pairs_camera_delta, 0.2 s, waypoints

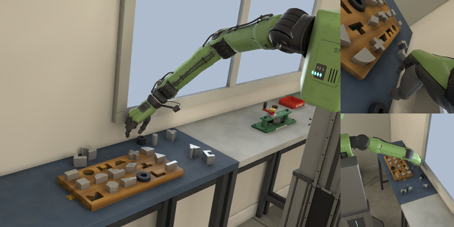R -143 77 1698, -34 75 57, -72 18 -67, 30, tips 15 15 124, 15 78 125, 6 44 74, -10 40 66. Camera 786, 12 -92 -37

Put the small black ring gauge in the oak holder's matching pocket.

position x=+29 y=-16 z=+61 rotation rx=+6.4 ry=-9.4 rz=-0.6 grip=+1 thumb thumb_x=+0 thumb_y=-1 thumb_z=+0 index index_x=+0 index_y=+0 index_z=+0 middle middle_x=+0 middle_y=+0 middle_z=+0 ring ring_x=+0 ring_y=-1 ring_z=+0
